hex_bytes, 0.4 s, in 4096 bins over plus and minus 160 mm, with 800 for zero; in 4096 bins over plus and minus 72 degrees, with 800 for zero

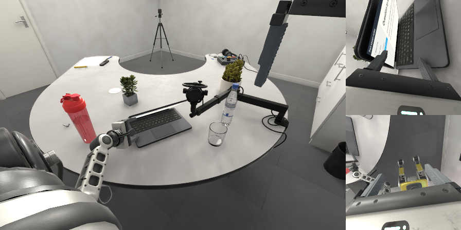R 169 88 163, 0 100 0, 77 0 -64, 110. L -183 506 554, 35 40 85, 13 88 -47, 82. Camera 571, 0 61 79, 100 0 0

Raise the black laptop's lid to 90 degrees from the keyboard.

8008008008008008000007E579D8147E28067C3000
